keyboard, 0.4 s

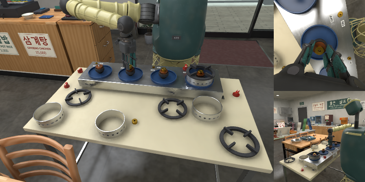R -73 517 902, 0 100 1, 78 -1 62, 37. Base. Camera 665, -4 62 78, 100 6 0

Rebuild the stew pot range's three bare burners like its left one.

> x37
